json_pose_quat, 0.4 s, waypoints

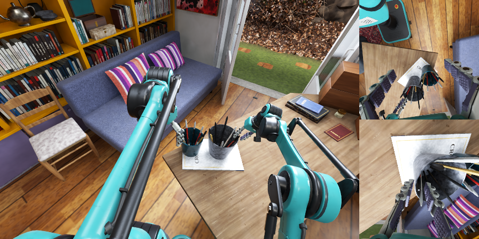R 719 136 961, 5 33 -94, -34 89 30, 30. L 344 343 1187, 0 0 -100, 0 100 0, 116. Camera 51 61 1701, 56 41 -72, 59 -81 0
{"right": {"position": [0.719, 0.136, 0.961], "rotation": [0.055, -0.164, 0.972, 0.161], "gripper": 0.030}, "left": {"position": [0.344, 0.343, 1.187], "rotation": [0.001, 0.000, -1.000, 0.001], "gripper": 0.116}}

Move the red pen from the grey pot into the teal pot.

{"right": {"gripper": 0.000}, "left": {"rotation": [0.000, 0.000, -1.000, 0.001]}}
